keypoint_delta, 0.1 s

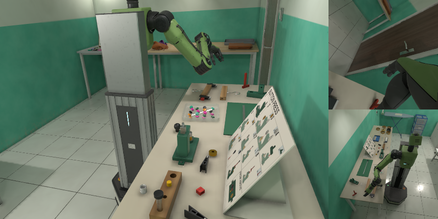R 367 390 1669, 40 87 -28, 61 -2 80, 96, tips 15 -12 123, 24 106 124, 6 107 125, -10 41 66. Base. Camera 574, -2 41 91, 100 6 0

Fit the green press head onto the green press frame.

R500508500500500500501500500t500500500i500500500m500500500r500500499 B500500500
